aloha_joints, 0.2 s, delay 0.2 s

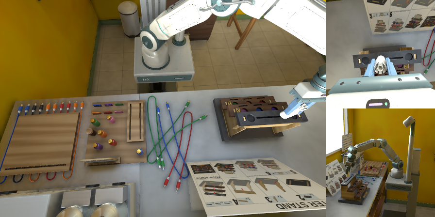R joints -51 39 3 62 -15 71 56, 496 487 259, 26 0 -97, 1 -100 1, 29. Torso joints 501. Base. Camera 669 1 740, -40 3 -92, 6 100 1
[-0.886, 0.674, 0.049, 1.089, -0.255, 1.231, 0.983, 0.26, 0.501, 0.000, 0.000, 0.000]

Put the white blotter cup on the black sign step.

[-0.956, 0.851, 0.048, 0.785, -0.262, 1.364, 1.013, 0.00, 0.501, 0.000, 0.000, 0.000]
